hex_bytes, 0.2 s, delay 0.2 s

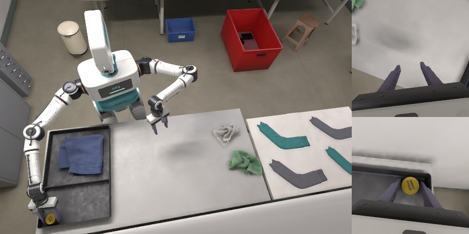R -634 1403 16, 5 85 -53, -99 0 -11, 68. L -14 1221 531, 13 98 -17, -78 -1 -62, 69. Base. Camera 1429, 6 89 45, 100 -7 0

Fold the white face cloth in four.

80B80A795800800800781800800800800800800754800800800
